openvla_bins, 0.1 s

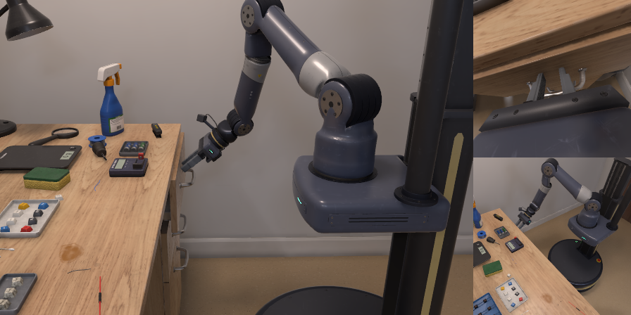R -161 25 1520, -77 60 21, -4 -38 92, 30. Camera 683, 1 -93 -37

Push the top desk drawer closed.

122 128 128 128 128 128 71
